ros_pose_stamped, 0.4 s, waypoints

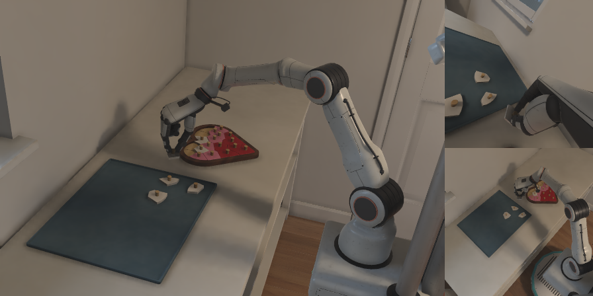R 739 -161 865, 10 5 -99, 78 61 11, 0, tips 22 52 177, 23 83 178, 9 63 92, -14 60 82, -31 59 74. Base. Camera 159 1271 1775, 24 -83 -50, -95 -31 7
pose: {position: {x: 0.7385, y: -0.1608, z: 0.8652}, orientation: {x: 0.439, y: 0.897, z: 0.044, w: 0.035}}
gripper: {position: 0.0000}
thumb: {thumb_x: 0.0220, thumb_y: 0.0523, thumb_z: 0.1768}
index: {index_x: 0.0227, index_y: 0.0825, index_z: 0.1783}
middle: {middle_x: 0.0094, middle_y: 0.0630, middle_z: 0.0917}
ring: {ring_x: -0.0141, ring_y: 0.0599, ring_z: 0.0820}
little: {little_x: -0.0311, little_y: 0.0587, little_z: 0.0744}
base: {forward: 0.0000, left: 0.0000, turn_left: 0.000}

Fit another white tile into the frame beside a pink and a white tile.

pose: {position: {x: 0.7198, y: -0.2492, z: 0.8569}, orientation: {x: 0.326, y: 0.943, z: 0.046, w: 0.044}}
thumb: {thumb_x: 0.0232, thumb_y: 0.0592, thumb_z: 0.1751}
index: {index_x: 0.0237, index_y: 0.0758, index_z: 0.1764}
middle: {middle_x: 0.0093, middle_y: 0.0630, middle_z: 0.0914}
ring: {ring_x: -0.0144, ring_y: 0.0596, ring_z: 0.0824}
little: {little_x: -0.0305, little_y: 0.0586, little_z: 0.0751}
base: {forward: 0.0000, left: 0.0001, turn_left: 0.000}
